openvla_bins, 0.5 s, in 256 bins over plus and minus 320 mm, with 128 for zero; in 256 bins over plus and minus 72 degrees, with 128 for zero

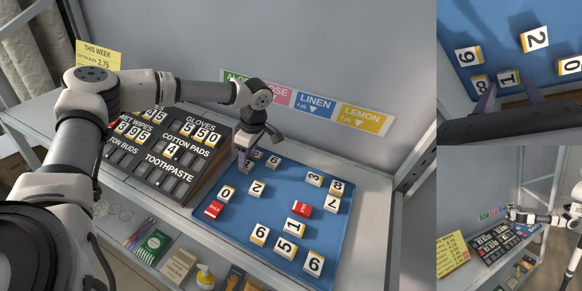R 89 41 752, -3 75 66, -53 55 -65, 54. Base. Camera 567, 2 -75 -66

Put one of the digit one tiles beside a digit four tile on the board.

128 134 133 127 128 128 93 128 128 128
